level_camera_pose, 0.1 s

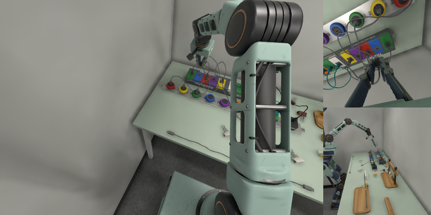R 227 531 692, 23 90 37, -84 0 54, 15. Base. Camera 725, 0 82 58, 100 0 0
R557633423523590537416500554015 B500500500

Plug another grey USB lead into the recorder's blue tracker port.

R560643428524585547411500546000
